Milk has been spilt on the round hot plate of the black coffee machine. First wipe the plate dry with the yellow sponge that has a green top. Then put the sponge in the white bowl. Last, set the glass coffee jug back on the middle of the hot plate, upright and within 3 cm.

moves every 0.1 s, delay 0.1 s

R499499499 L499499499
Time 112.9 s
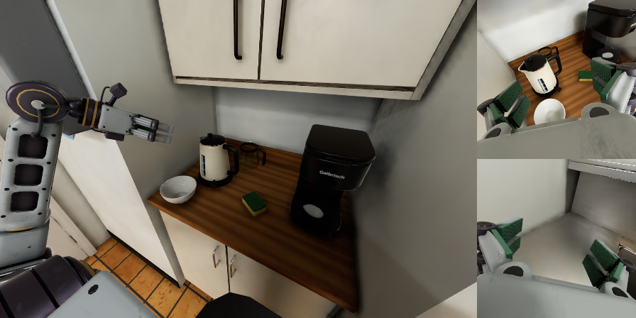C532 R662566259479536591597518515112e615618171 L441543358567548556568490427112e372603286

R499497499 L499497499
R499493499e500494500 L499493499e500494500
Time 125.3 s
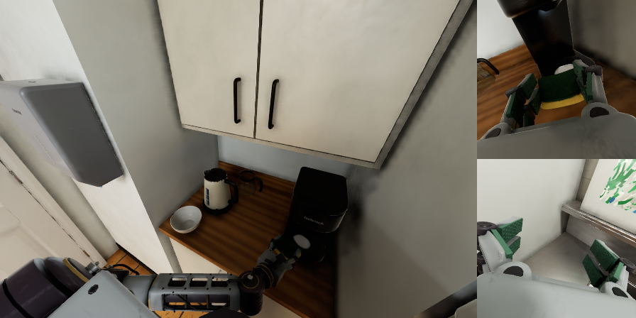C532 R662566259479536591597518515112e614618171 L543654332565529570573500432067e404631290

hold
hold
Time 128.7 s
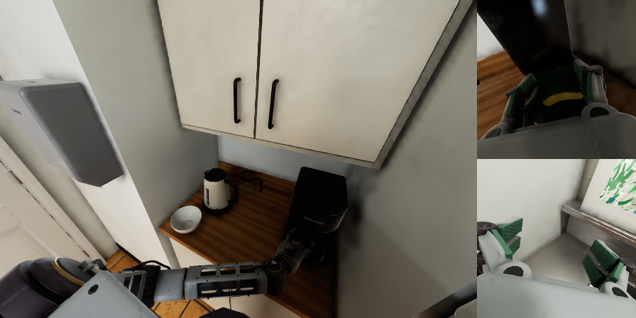C532 R661566259479536591597518515112e614618171 L561661346566529570573500432068e424636294

L494500514
L497497508
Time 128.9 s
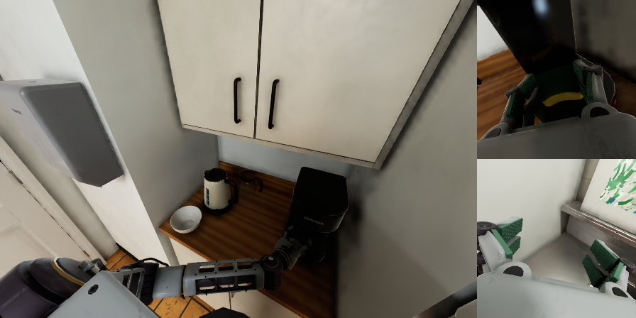C532 R662566259479536591597518515112e615618171 L560661349566529570573500431068e423635295

L497493503
L494488498
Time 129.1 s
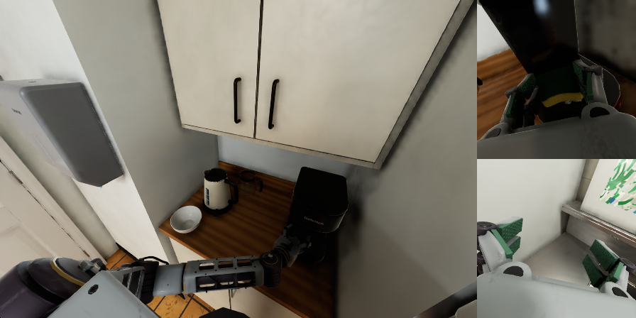C532 R662566259479536591597518515112e614618171 L560660350566529570573500432068e423635296

L489484492
L478485483
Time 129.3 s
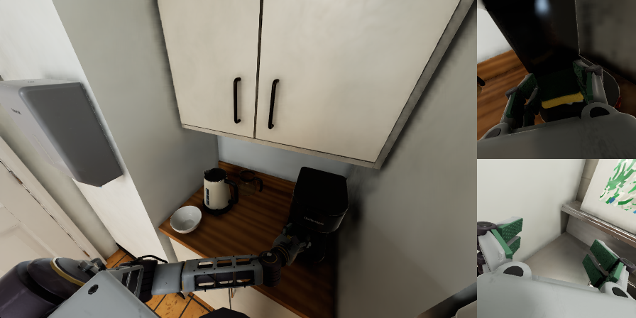C532 R662566259479536591597518515112e614618171 L558658350565529570573500432067e421634297

L468489475
L464492472e467495485
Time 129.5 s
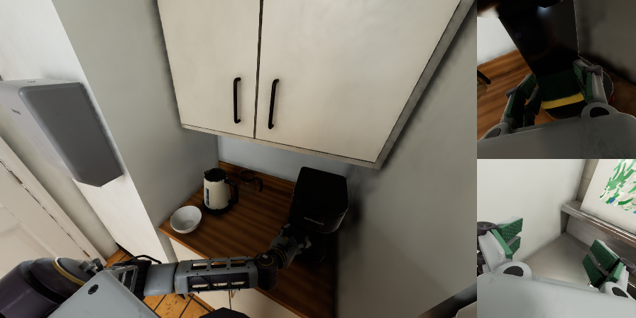C532 R661566259479536591597518515112e614618171 L553655345565530570573500432067e417633296

L465492473
L473494480
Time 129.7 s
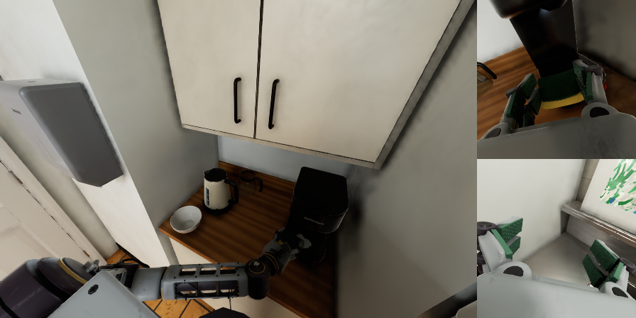C532 R662566259479535591597518515112e614618171 L546654339566530569573500431067e410632293

L483496488
L492497494
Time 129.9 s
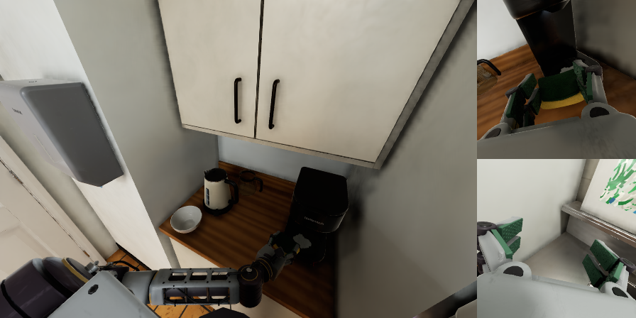C532 R662566259479535591597518515112e615618171 L541653336565530570573500431067e404630291

hold
hold
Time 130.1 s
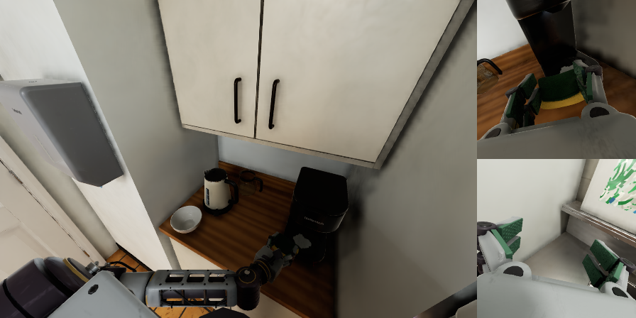C532 R662566259479536591597518515112e615618171 L540652335565529570573500432067e402629290

hold
L492497501500497500500
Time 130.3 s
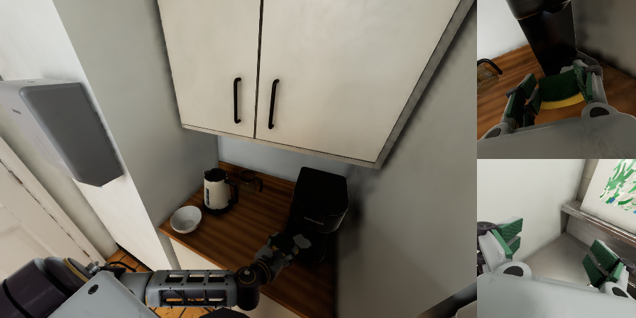C532 R662566259479536591597518515112e614618171 L540652335565529570573500432067e402629290

L483495504499494500500
L470493508498489500500
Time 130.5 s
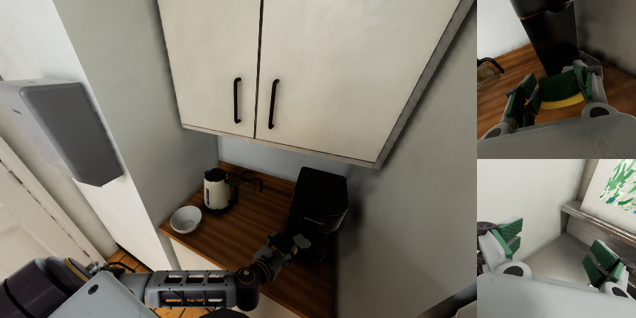C532 R662566259479536591597518515112e614618171 L538652335563530572575500434067e402629290

L459491512497485500500
L452489513496483500500
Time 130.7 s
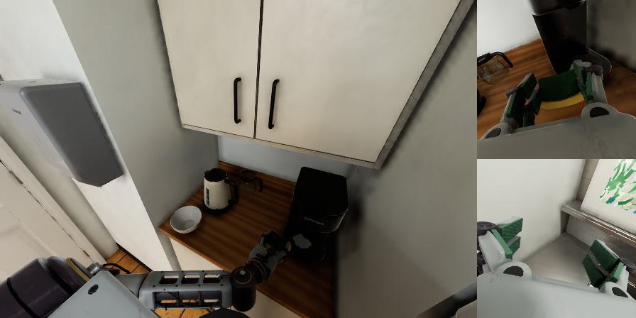C532 R662566259479536591597518515112e614618171 L531651337557531576580499440067e399629289

L449488514496481501500
L449488514497481501500
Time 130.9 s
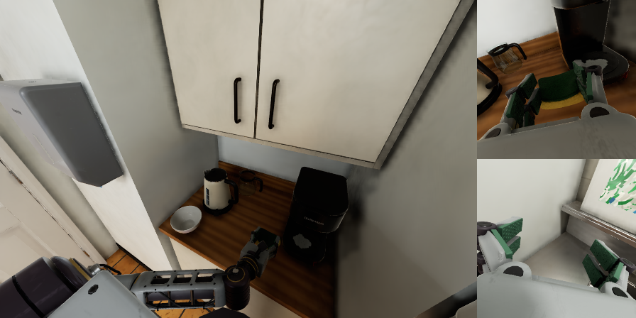C532 R662566259479536591597518515112e615618171 L521648340547534582587497451067e395626287

L449488514497480500500
L449489514497480500500
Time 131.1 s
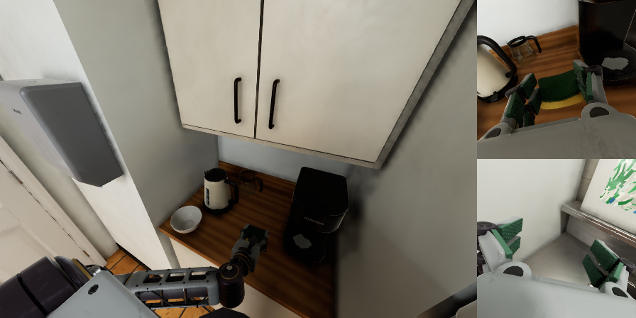C532 R662566259479536591597518515112e615618171 L511646343535536586593497463067e391624285

L449491514497481501500
L449493514497481501500
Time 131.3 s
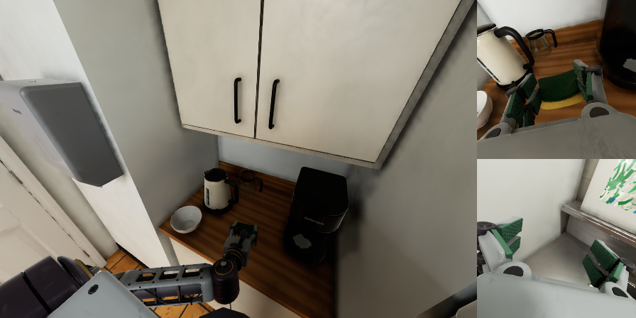C532 R662566259479536591597518515112e615618171 L500644346523538589597496477067e387622284

L448493513496480501500
L448494513496480501500
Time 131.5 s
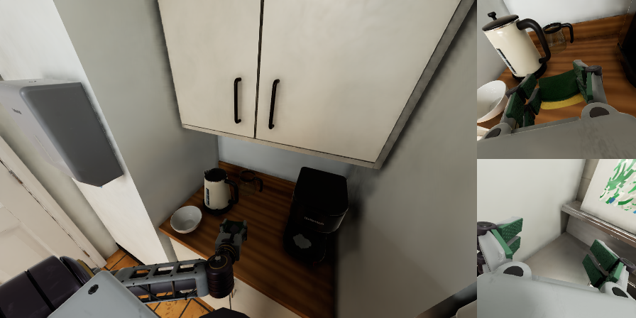C532 R662566259479536591597518515112e615618171 L490643349511541591599496490067e384620283

L448495513497480501500
L449497513497480501500
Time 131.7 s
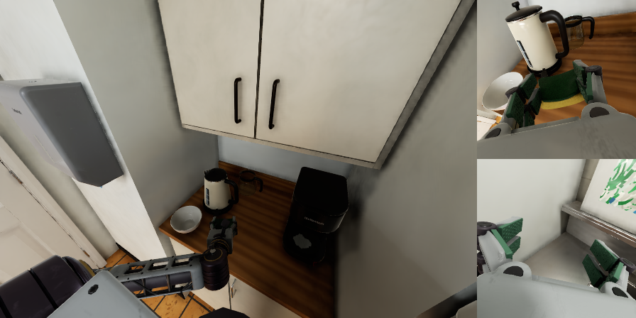C532 R662566259479536591597518515112e615618171 L479642351498544590600496504067e381617282

L449497513496480500500
L449498513496480500500
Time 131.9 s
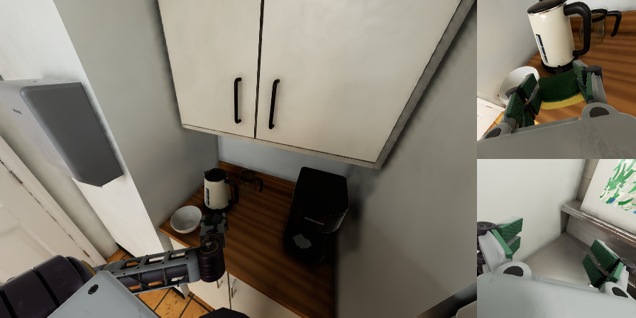C532 R662566259479536591597518515112e615618171 L468641354485546588598497518067e379615282

L448498513497481501500
L450499512497482501500
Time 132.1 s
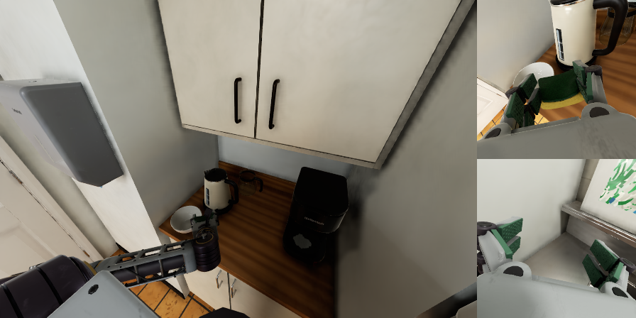C532 R662566259479536591597518515112e615618171 L458641357474548584595497532067e377613281

L454499511497482501500e496499494
L465499508497486501500
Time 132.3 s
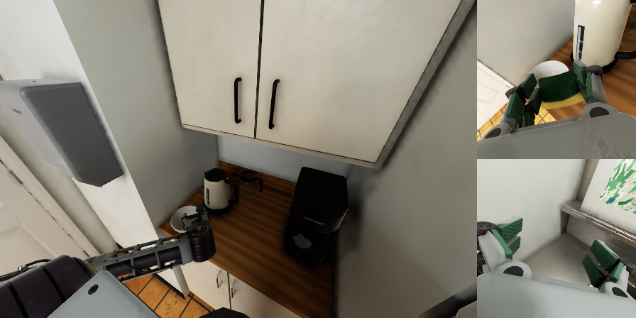C532 R662566259479536591597518515112e615618171 L448641360463550579590498543067e375610280

L476499504498491500500
L488498502499495500500
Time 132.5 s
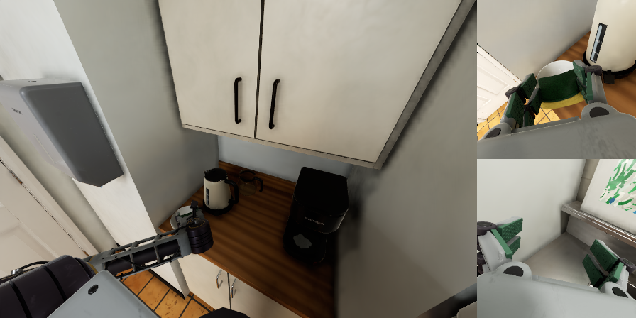C532 R662566259479536591597518515112e615618171 L442641361456551574586500551067e374610279

hold
hold
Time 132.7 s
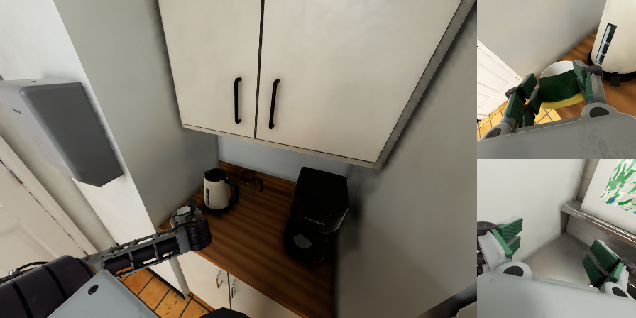C532 R662566259479536591597518515112e615618171 L440641362454552572585500553067e374610279

hold
L496502503
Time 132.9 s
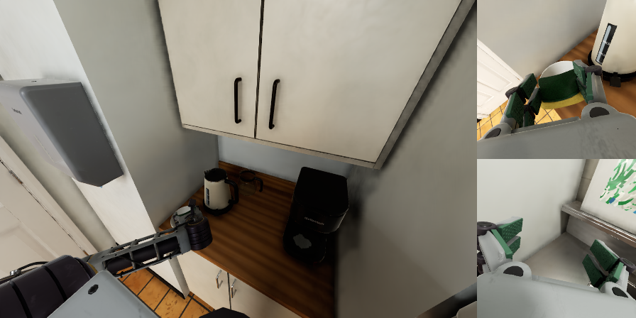C532 R662566259479536591597518515112e615618171 L440641362454552572585500553067e374610279

L492505509
L488510517
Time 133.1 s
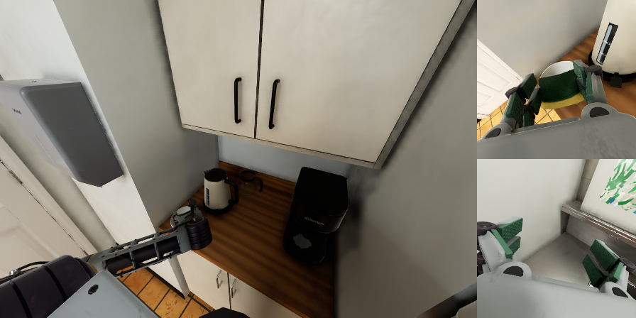C532 R662566259479536591597518515112e615618171 L439641363454552572584500554067e374610279

L485515523
L484517524
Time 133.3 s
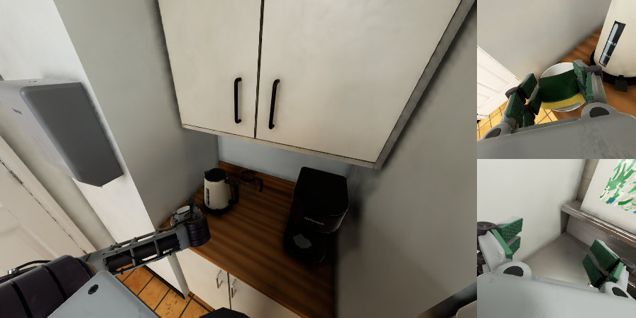C532 R662566259479536591597518515112e615618171 L437644367454552572584500554067e374609279

L485518521
L490518515
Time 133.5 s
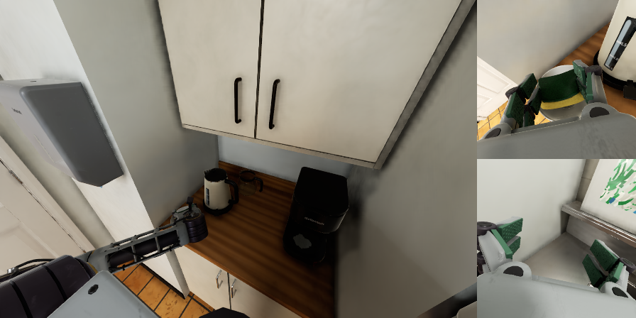C532 R662566259479536591597518515112e615618171 L433648372454552572584500554067e374609279

L494518507
L497518502
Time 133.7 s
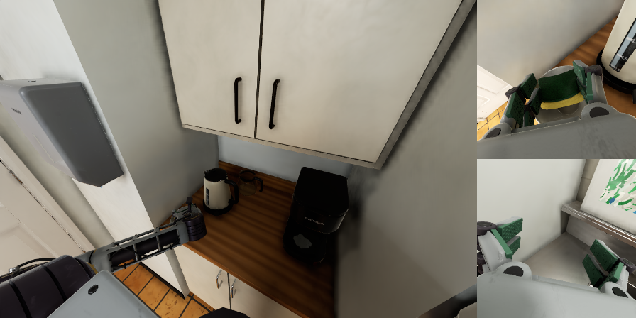C532 R662566259479536591597518515112e615618171 L432652375454552572584500554067e374609280

L499517500
L500511499
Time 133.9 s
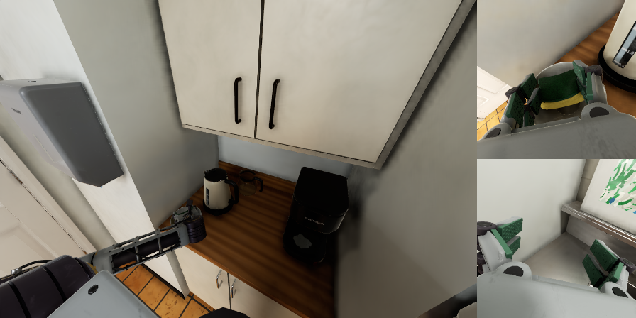C532 R662566259479536591597518515112e615618171 L431657376454552572584500554067e374610279

L500507499500500500530
L499503499
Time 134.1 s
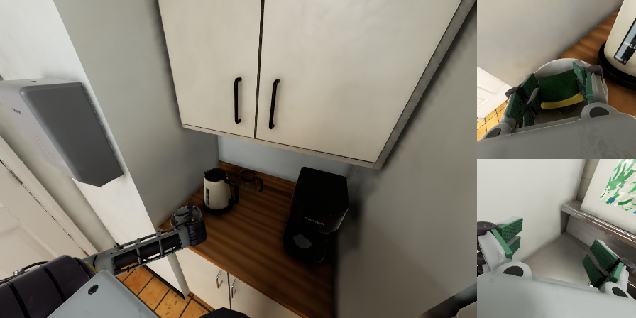C532 R662566259479536591597518515112e615618171 L431659376454552572584500554067e375611279

hold
hold
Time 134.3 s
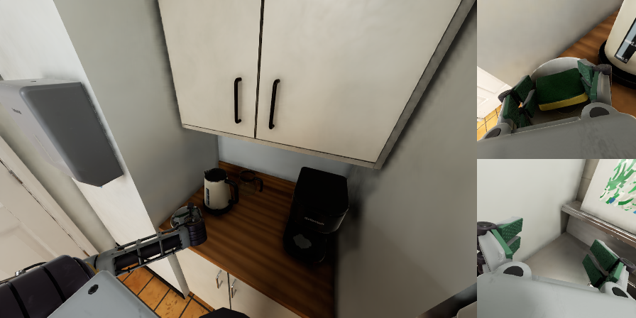C532 R662566259479536591597518515112e615618171 L431660375454552572584500554090e375612279

hold
hold
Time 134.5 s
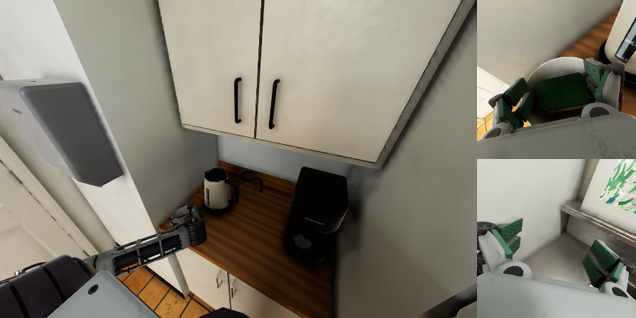C532 R662566259479536591597518515112e615618171 L431660375454552572584500554097e375612279

hold
hold
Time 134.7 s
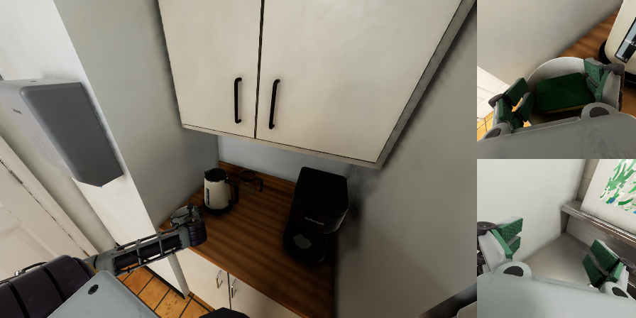C532 R662566259479536591597518515112e615618171 L431660375454552572584500554097e375612279

L499494499
L500487498
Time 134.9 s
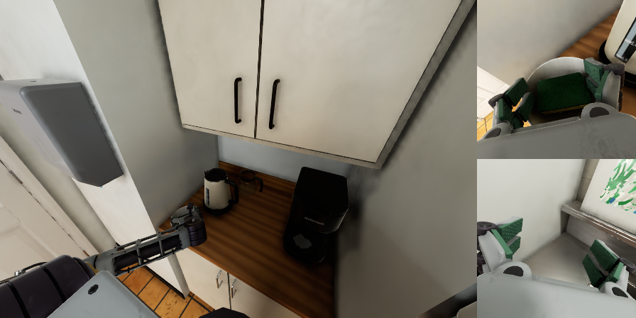C532 R662566259479536591597518515112e615618171 L431659375454552572584500554097e375612279

L501477496
L503468494
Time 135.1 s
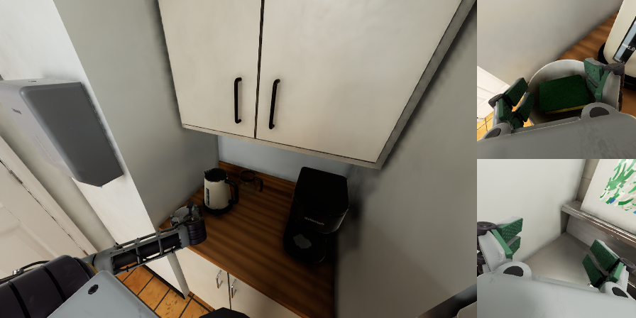C532 R662566259479536591597518515112e615618171 L432656375454552572584500554097e375611279

L507466494500502500500
L513469495500503500490
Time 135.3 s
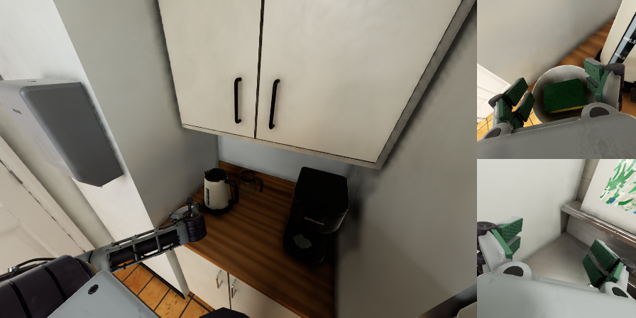C532 R662566259479536591597518515112e615618171 L433649374454552572585500553097e374609280

L525479498501506500500
L537489501501510500483e513512510
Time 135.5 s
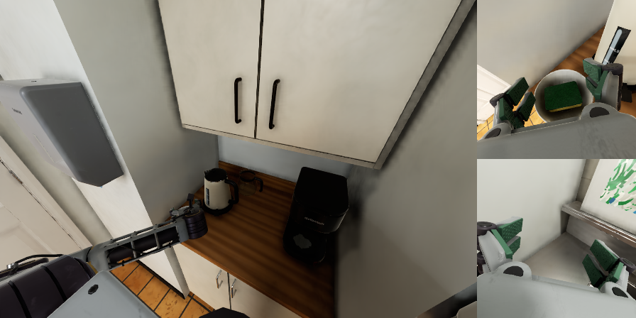C532 R662566259479536591597518515112e615618171 L437643373457552574586500550090e373607281

L546497502501514500500e517516510
L552500503501515500489
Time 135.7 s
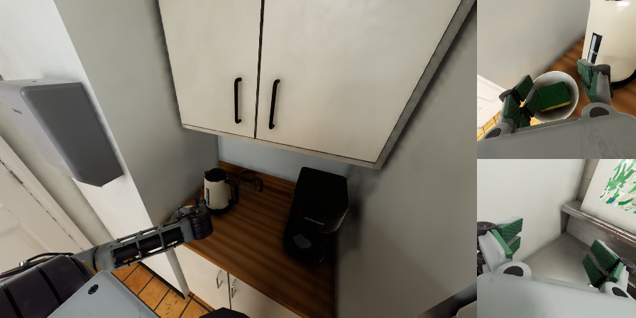C532 R662566259479536591597518515112e615618171 L446642373463551578590500543078e376610283

L553503503501516500500
L554502503501517499488
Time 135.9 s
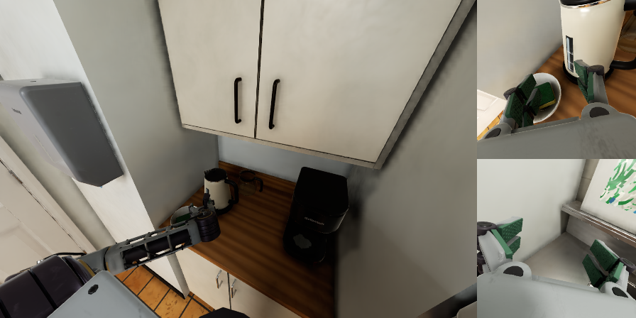C532 R662566259479536591597518515112e615618171 L457642374471550581594500533069e380613286

L553503502501517499500
L554503502501517499488
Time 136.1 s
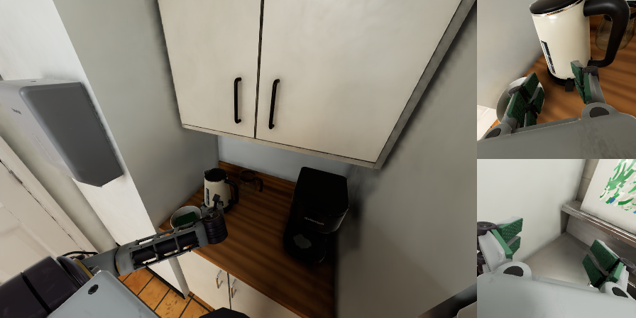C532 R662566259479536591597518515112e615618171 L468643375481550585598500522059e384617288

L554503503501517499500
L552503504501516499489
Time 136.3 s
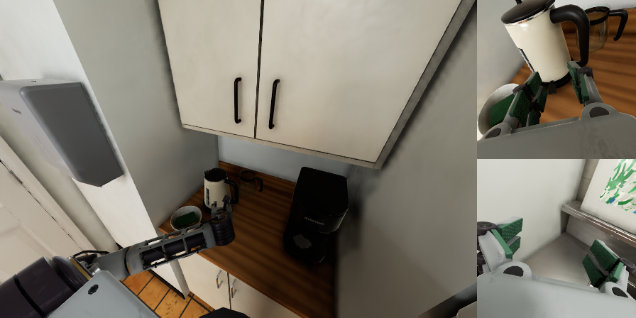C532 R662566259479536591597518515112e615618171 L480644376491550586600500510049e389620291

L551504507501516500500
L547505511501515500493
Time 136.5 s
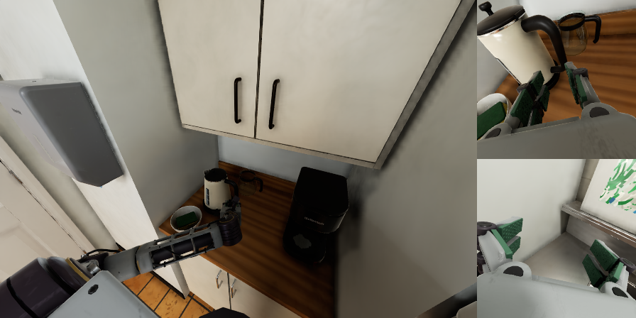C532 R662566259479536591597518515112e615618171 L491645377501549587600500499040e394622293

L542507516501514499500
L538508521500513499500
